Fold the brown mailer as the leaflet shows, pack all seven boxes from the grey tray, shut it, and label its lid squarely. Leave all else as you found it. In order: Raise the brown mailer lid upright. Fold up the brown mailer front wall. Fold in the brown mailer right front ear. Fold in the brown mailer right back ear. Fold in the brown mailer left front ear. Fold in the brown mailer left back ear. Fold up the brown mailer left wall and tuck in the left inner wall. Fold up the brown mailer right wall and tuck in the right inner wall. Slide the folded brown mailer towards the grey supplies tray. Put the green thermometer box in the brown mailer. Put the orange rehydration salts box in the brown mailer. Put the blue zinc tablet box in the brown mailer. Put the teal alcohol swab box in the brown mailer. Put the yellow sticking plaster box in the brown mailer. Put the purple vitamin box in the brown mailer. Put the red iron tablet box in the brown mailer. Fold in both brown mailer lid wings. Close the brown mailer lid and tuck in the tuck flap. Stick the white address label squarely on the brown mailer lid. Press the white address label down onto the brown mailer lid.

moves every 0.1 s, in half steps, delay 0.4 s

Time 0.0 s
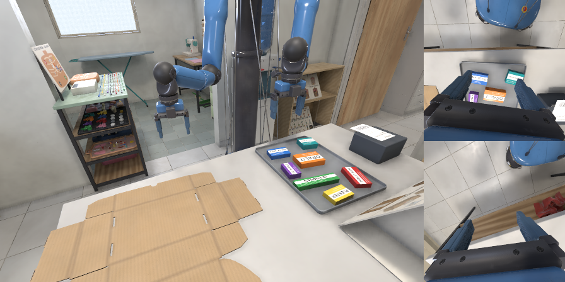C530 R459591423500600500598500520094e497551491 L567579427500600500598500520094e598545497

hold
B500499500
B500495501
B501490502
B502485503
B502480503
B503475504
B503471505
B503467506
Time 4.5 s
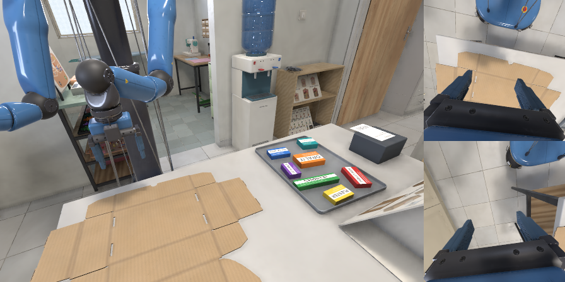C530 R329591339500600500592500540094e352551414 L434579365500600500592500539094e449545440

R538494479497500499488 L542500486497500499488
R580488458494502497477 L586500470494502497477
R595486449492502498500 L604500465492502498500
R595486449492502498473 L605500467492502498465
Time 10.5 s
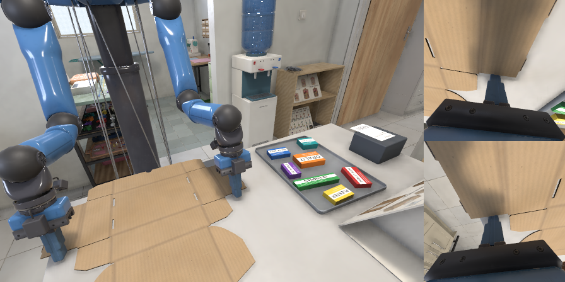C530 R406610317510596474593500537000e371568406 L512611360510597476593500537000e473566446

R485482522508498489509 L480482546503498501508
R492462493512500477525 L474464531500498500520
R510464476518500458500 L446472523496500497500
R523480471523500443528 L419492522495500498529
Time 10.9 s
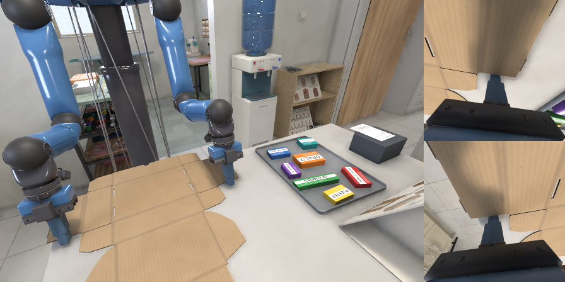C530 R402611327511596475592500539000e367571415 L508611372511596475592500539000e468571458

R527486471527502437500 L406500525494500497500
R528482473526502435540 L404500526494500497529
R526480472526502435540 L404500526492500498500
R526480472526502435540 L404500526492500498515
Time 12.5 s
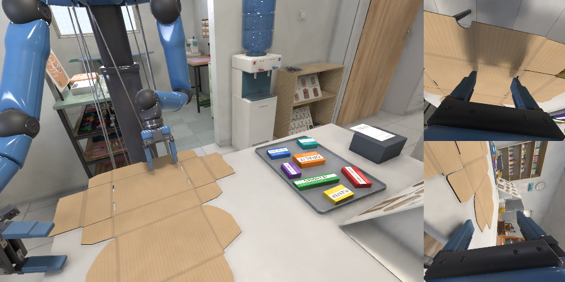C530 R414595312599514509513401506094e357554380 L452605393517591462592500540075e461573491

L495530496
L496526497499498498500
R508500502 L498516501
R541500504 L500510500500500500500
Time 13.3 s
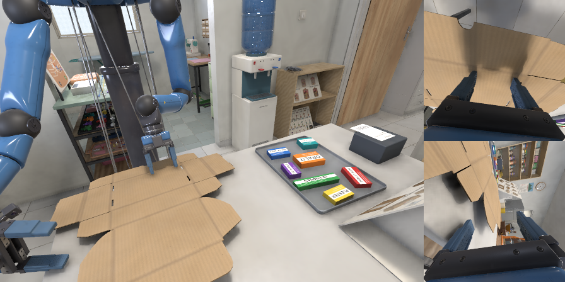C530 R416595313599514509513401506094e358555380 L451610393517591461591500541075e461573491

R582500507 L500498500497500499500
R549500505 L500474500491500496500
L504456495481500490500
L514466472469500485500
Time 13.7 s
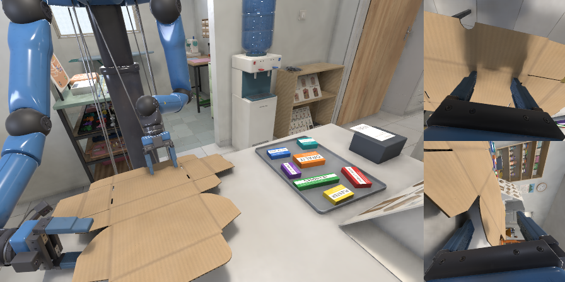C530 R435595314598514511513401506094e366554380 L451611393517591462591500541075e461573491

L524484448461500483500
L528494439458500482500
L525500442463500482500
L514528467478500489500
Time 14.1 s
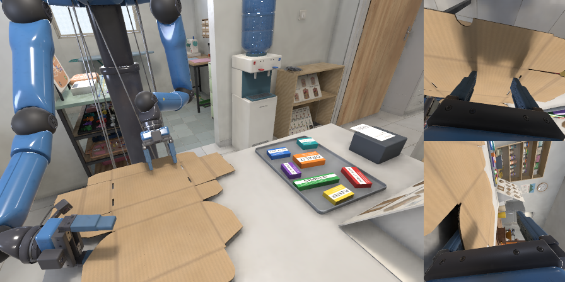C530 R444595315598514510513401506094e371553380 L452605391521585452591500541075e462572493

R497494504496498497500 L504550491
R491474517479494491500 L500536500497502499500
R486452528463488484500
R483442539461486483500
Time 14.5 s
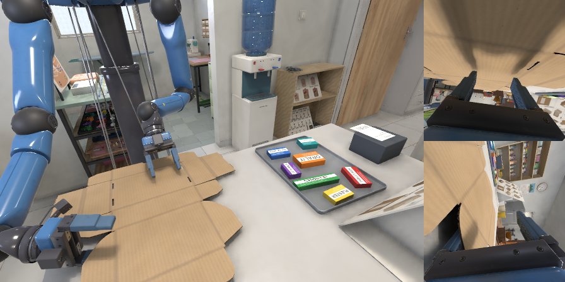C530 R444595315598514510513401506094e371554380 L457605379531566431591499541075e463572496

R480438546463488486500
R476442552462488489500
R473446558461488487500 L503522505
R471454564464488488500
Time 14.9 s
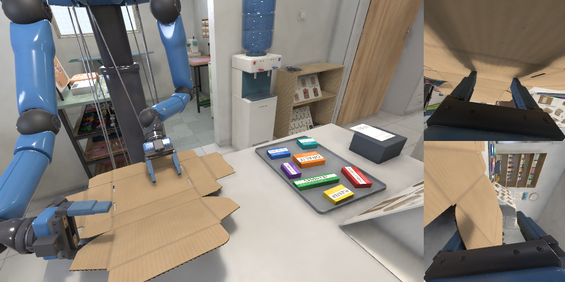C530 R441586321599507515503404529094e368559387 L457608378531563428592500540075e464572496

R472462568463488491500
R469472572463490491500
R468484575463490491500
R468494575464490493500
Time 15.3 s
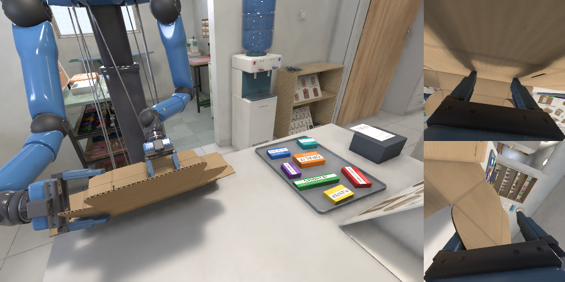C530 R435575334598504522492417555094e365566400 L457608379531562428592500540075e464572496

R468502575464492493500
R468514575465494490500
R469524572466496489500
R471532567468498488500
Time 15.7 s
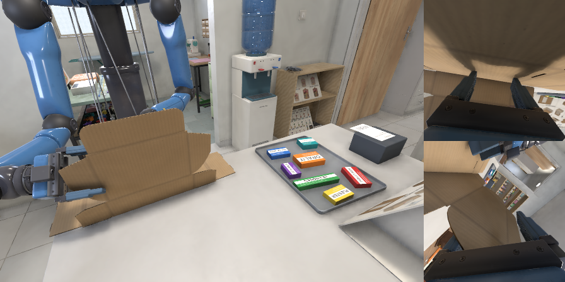C530 R429571348596506526484434574094e362570410 L457608379531562428592500540075e464572496

R473538563469498485500
R475546562469498485500
R477546554472500486500
R487528530483500494500
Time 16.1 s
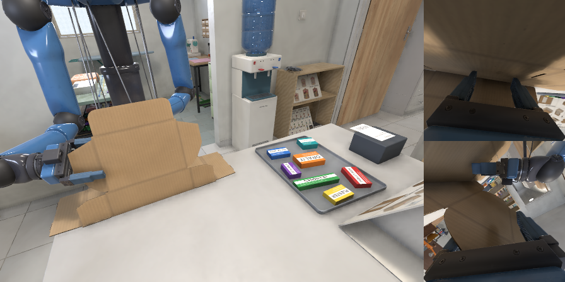C530 R421575367596506528477461589094e359573430 L457608379531562428592500540075e464572496

hold
R502502499
R507494487508500502500
R523466451526500510500
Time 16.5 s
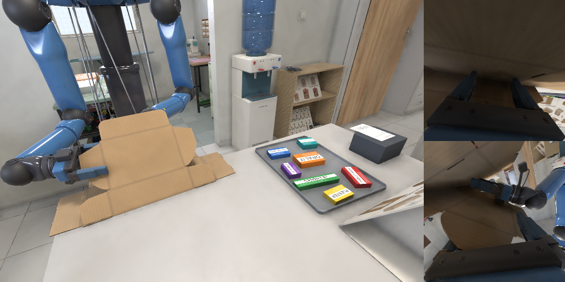C530 R416583377596502527474481595094e359573440 L457608379531562428592500540075e464572496

R540440411546500520500
R550442388556500522500
R554460379558504518500
R556486375561508514500
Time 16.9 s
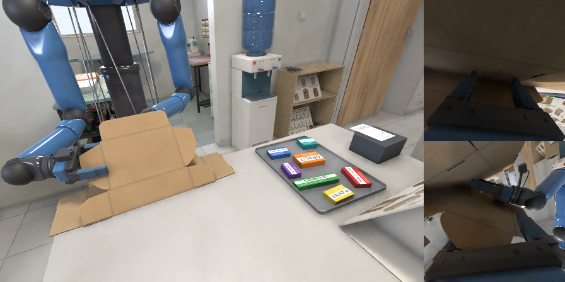C530 R418580373596503527475473593094e359574437 L457608379531562428592500540075e464572497

R555510373562514513500
R555536376563518515500
R547548391556516515500
R529534436533510509500
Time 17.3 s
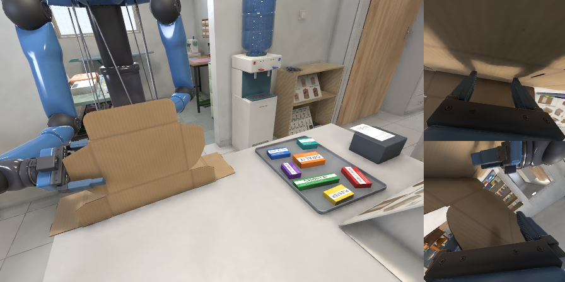C530 R428571352596505528481439577094e361572417 L457608379531562428592500540075e464572497

R509514479512506505500
R501506497
hold
R491502496
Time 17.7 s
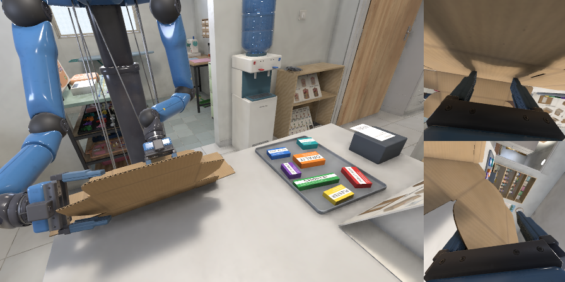C530 R438578328598504521494411545094e366563395 L457608379531562428592500540075e464572497

R451500486
R410498479
R392496475
R396500482500502504490 L504522503509498504500
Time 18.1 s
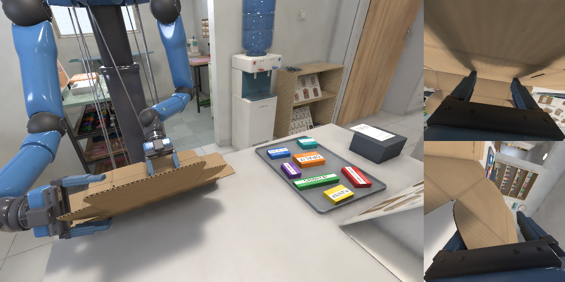C530 R438578327598505519496410543094e366563393 L457608379531562428592500540075e464572497

R417518503499510519500 L505524502524498510500
R437536526499518535476 L506528499537500516500
R448548543501524547500 L509530500547500519500
R454554549500528553467 L507532501554500523500
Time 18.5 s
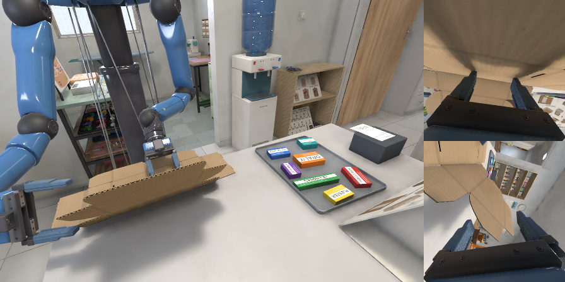C530 R419578323598505518497410543094e361562391 L457608379531563428592500540075e464572497

R457554551499528556500 L507532501554500523500
R459552555499528556483 L508530502551500522500
R465544561498524554500 L508528502545500519500
R471536571497518552489 L509526504536500515500
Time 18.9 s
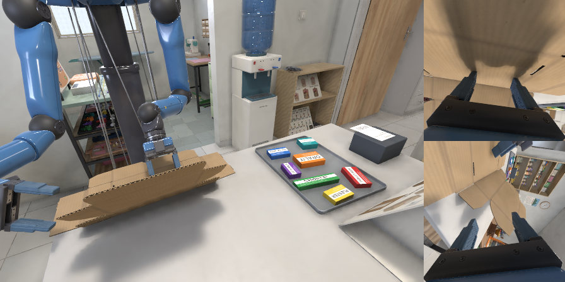C530 R405586330594533504529414541067e356568404 L457609378523582447592500540075e460573488

R480524587495508549500 L507522505521500509500
R489516600495498544489
R495510606495494544500 L507520505
R497506609495494544489
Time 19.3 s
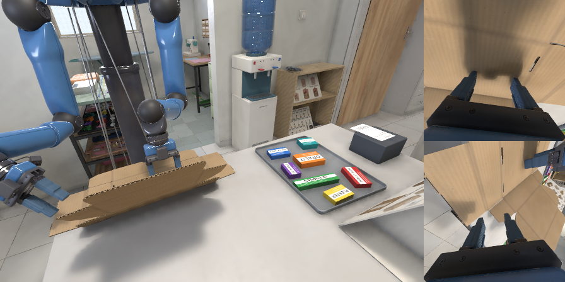C530 R395596343572568486568435533036e358573427 L457610377509597478592500540075e457573469

R498506608495496544500
R498506604495496544491
R500506591496496539500
R503508583497496531500
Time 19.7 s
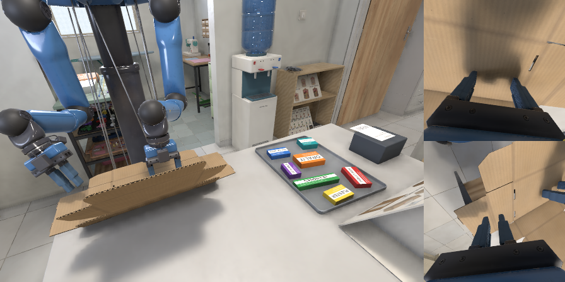C530 R393599365544588482586464535014e357573449 L458610377507598483592500539075e457572464

R515520581502496524500
R534538582507498512500
R550558569
R561574544500500500500
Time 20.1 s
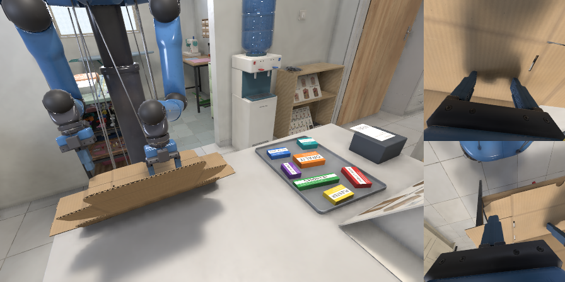C530 R392600388516596479592493538000e343568463 L458610377507598483592500539075e457572464

R560576513490498494500
R549566482477498488500
R531530474474500487500
R515478485481500490500
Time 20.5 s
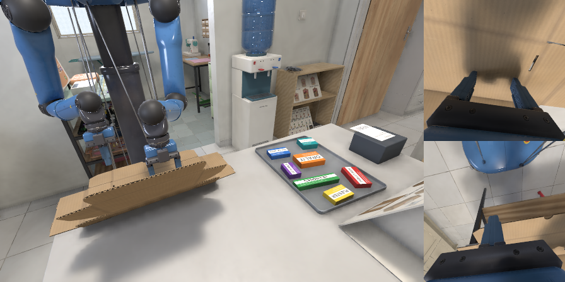C530 R401612404508597479592501539000e326566452 L458610377507598483592500539075e457573464

R509446491483500491500
R510438485479500491500
R515438473476500490500
R521442463479500491500
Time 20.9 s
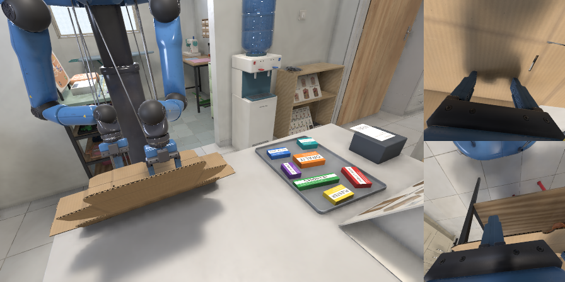C530 R407619401515592465592501539000e324566448 L458610377507598483592500539075e457573464

R524452452486500492500
R527466446
R529482441497500499500
R530496438
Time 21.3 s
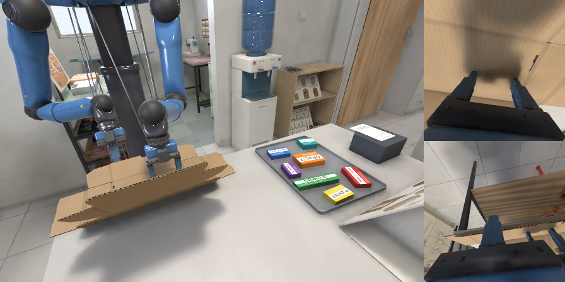C530 R409606397520585451592500539000e320565446 L458610377507598483592500540075e457573464

R530510438
R527526442
R521526456
R510516476
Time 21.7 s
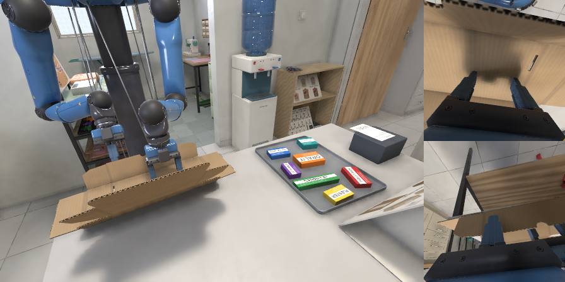C530 R414600385523582448592500539000e331568449 L458610377507598483592500540075e457573464

hold
hold
R495496512
R482482542
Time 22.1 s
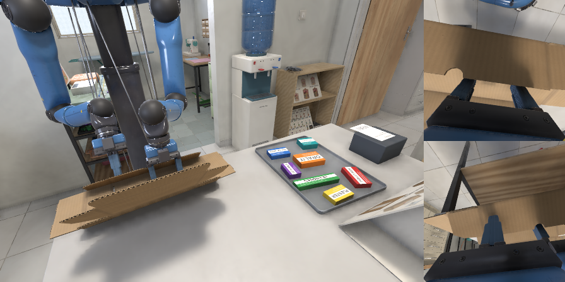C530 R418603377523582447592500539000e338570448 L458610377507598483592500540075e457572464

R470484565503500501500
R463502566506498499500 L505520504503502501500
R457522547513498499500
R451534518524498498500
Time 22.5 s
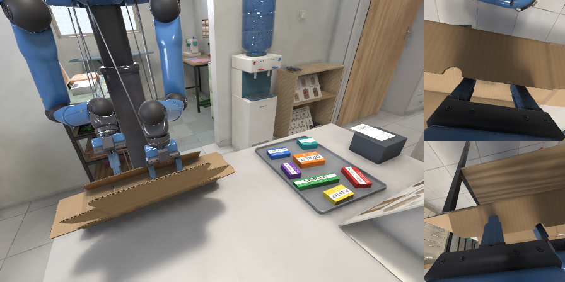C530 R417602379523582447592500539000e337570449 L458610377507598483592500540075e457572464

R450538500531498494500
R449538494533498493500
R450536493531498494500
R453534494528498493500
